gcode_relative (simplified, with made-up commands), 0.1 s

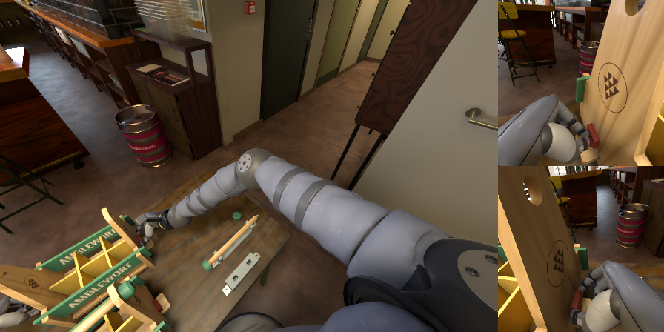R 523 225 74, -22 64 -73, 96 29 -4, 14, tips 13 28 124, 16 69 125, 7 45 62, -10 43 56, -22 41 51. L 429 484 60, 22 -57 -79, -93 -36 0, 0, tips 14 -38 123, 18 -49 125, 6 -44 69, -10 -41 61, -21 -40 55. Base. Camera 125 -29 722, 65 -26 -72, -37 -93 0

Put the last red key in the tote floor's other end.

T1 G91 G1 X-0.2 Y0.2 Z-3.2 A0.0 B0.0 C0.0 S0.1
